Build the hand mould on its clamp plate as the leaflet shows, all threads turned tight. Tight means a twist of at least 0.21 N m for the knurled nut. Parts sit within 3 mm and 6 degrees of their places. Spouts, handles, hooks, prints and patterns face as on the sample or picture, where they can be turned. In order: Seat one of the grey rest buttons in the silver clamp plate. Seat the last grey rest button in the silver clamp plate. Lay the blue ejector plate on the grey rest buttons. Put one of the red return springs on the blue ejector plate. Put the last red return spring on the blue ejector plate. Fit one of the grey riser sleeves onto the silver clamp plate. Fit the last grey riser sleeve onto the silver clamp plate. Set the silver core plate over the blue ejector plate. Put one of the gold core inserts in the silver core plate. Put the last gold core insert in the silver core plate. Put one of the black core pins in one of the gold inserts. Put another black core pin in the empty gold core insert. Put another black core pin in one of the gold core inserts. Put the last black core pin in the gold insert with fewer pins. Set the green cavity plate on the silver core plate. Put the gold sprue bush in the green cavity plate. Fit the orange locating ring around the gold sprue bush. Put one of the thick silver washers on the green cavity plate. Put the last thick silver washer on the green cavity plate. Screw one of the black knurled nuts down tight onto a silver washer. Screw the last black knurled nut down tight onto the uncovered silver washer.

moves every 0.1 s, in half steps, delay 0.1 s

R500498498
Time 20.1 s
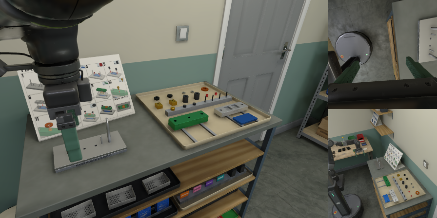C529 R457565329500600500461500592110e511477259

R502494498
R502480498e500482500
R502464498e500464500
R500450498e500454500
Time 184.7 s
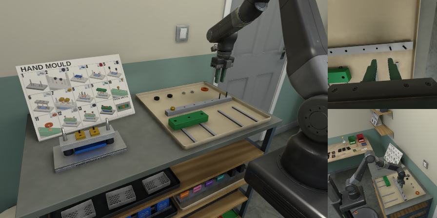C529 R576595494499600500588501547026e585480420

R512544508
R502520500
R500506496
hold
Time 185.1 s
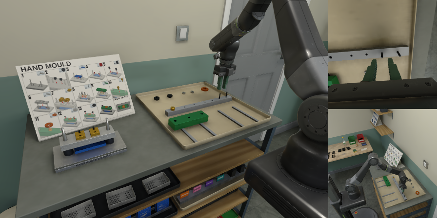C529 R581605497500600500588501547026e586486427

hold
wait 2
R498498498
hold
R498498500
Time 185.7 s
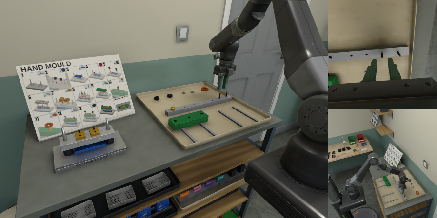C529 R581605497500600500588500547026e585486427

hold
hold
hold
R500506496
R500516496
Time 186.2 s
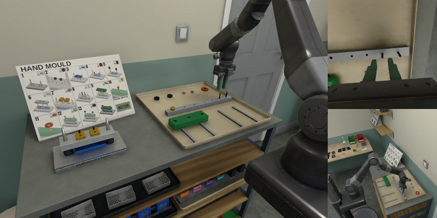C529 R580605497500600500588500547026e585486427

R500530498
R500536498
R500530498500502498500
R500518498
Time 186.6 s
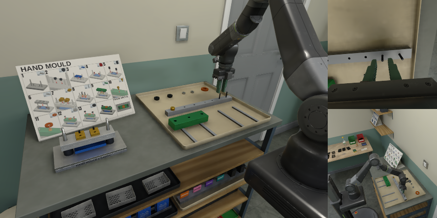C529 R580611497500600500588500547026e584489429

R500508496
hold
hold
R500498498500500500475
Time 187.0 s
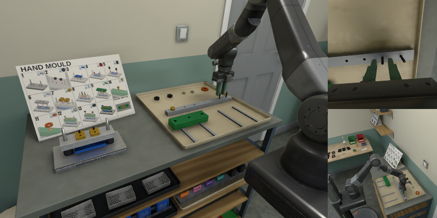C529 R580613497501600500589500546026e584490430

hold
hold
hold
hold
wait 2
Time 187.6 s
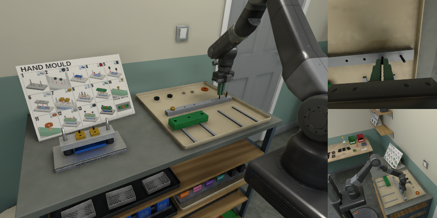C529 R580613497501600500589500546005e584490430

hold
R500482498
R500462498
R496434494
R488414488
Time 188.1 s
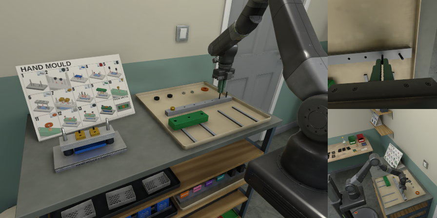C529 R580608497501600500589500546005e584488429

R462420470
R436442452
R420466438500498500500
R414480434
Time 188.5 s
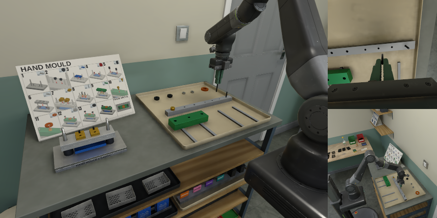C529 R571594490501600500589499546005e583479418

R414486434
R414486434
R414486432
R414486432
